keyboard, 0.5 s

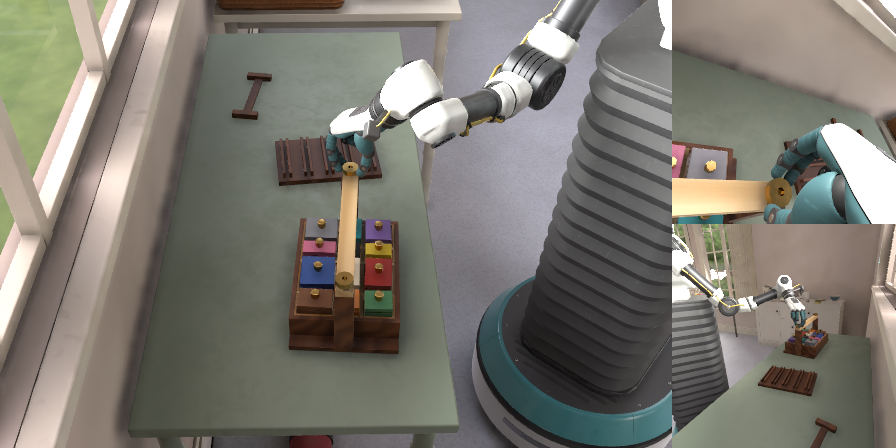R 26 850 1016, 0 100 0, -86 0 52, 25, tips 15 26 124, 24 65 126, 6 66 125, -10 40 66, -22 39 60. Base. Camera 1030, 0 70 71, 100 0 0

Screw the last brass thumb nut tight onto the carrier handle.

> f1 e7 x19 thumb 1 20 -6 index -2 -11 -3 middle -1 -10 -3 ring 0 0 -3 little 1 0 -3
